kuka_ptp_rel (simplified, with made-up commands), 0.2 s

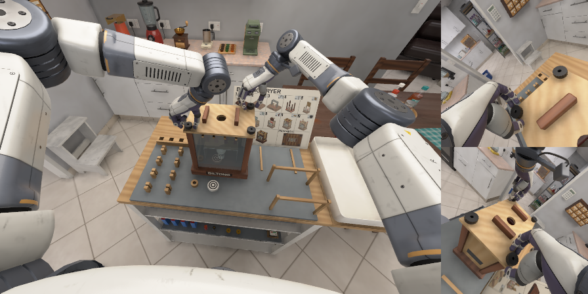R joints 88 8 -75 32 113 -88 -78, 675 -51 310, 0 0 -100, -20 98 0, 34, tips 15 22 125, 24 71 125, 6 71 125, -10 40 66, -21 39 59. L joints 113 22 -117 97 91 -103 149, 539 165 310, 0 0 -100, -15 -99 0, 34, tips 15 -23 124, 24 -71 125, 6 -71 126, -10 -41 66, -22 -39 59. Torso joints 865. Base. Head 6 50. Camera 127 8 693, 64 7 -76, 11 -99 0

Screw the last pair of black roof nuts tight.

R: PTP_REL {A1 -0.03, A2 0.14, A3 0.00, A4 0.32, A5 -0.04, A6 0.21, A7 0.35}
R: GRIP(31.6)
R: SET_thumb({thumb_x -0.1, thumb_y 3.0, thumb_z 0.0})
R: SET_index({index_x 0.0, index_y -2.5, index_z 0.0})
R: SET_middle({middle_x 0.0, middle_y -1.9, middle_z 0.0})
L: PTP_REL {A1 0.00, A2 0.09, A3 -0.02, A4 0.08, A5 -0.04, A6 0.02, A7 -0.01}
L: GRIP(31.7)
L: SET_thumb({thumb_x -0.1, thumb_y -2.5, thumb_z 0.0})
L: SET_index({index_x -0.6, index_y 2.1, index_z -0.1})
L: SET_middle({middle_x -0.3, middle_y 3.1, middle_z -0.1})
